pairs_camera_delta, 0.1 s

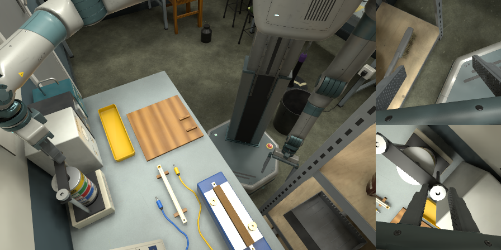R -388 86 628, 1 58 81, -86 -41 31, 38. L 505 296 1258, -22 85 49, -88 -38 27, 128. Base. Camera 1667, -2 -57 -82

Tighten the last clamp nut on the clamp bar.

R: position x=+0 y=+0 z=+0 rotation rx=+0.0 ry=-0.6 rz=-1.0 grip=-22 | L: position x=+0 y=+0 z=+0 rotation rx=+0.0 ry=-0.1 rz=+0.0 | base forward=+0 left=+0 turn_left=+0.0
